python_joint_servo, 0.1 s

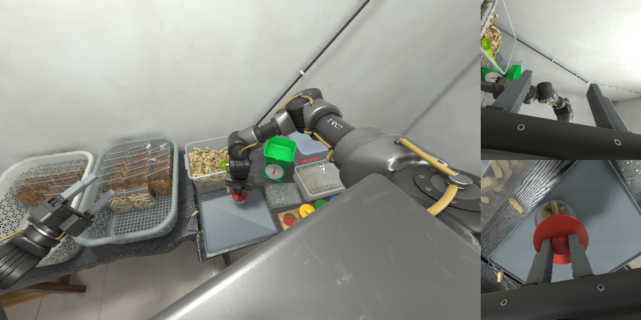R joints 72 29 -113 95 -59 -19 19, 451 -228 111, 0 0 -100, -71 -71 0, 22. L joints 10 21 10 115 -66 3 134, 512 166 411, 50 -86 0, 0 0 100, 75. Torso joints 899. Base. Head -30 52. Camera 115 -37 838, 53 -31 -79, -50 -87 0
right.servo_j([1.250, 0.515, -1.966, 1.659, -1.038, -0.323, 0.327])
right.gripper.move(0.022)
left.servo_j([0.183, 0.369, 0.170, 2.016, -1.146, 0.055, 2.330])
left.gripper.move(0.075)
torso.move(0.899)
base.move(0.000, 0.000, 0.000)
head.move(-0.525, 0.906)

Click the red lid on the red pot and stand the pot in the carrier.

right.gripper.move(0.000)
